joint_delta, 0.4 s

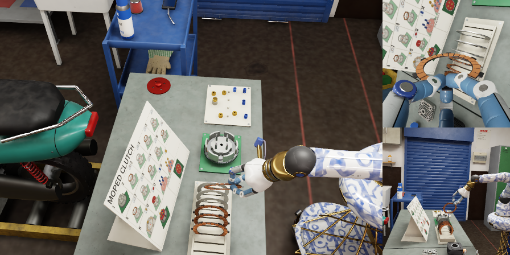R joints -66 50 -81 91 -143 -47 20, 638 61 281, 50 -34 -80, -67 43 -60, 0, tips 0 -7 146, 6 3 146, -9 6 148. Torso joints 506. Base. Camera 835 617 1212, -9 -64 -76, -99 15 -1

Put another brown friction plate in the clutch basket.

R464568457634523642339499t500510495i487493492m516491490 B500500500
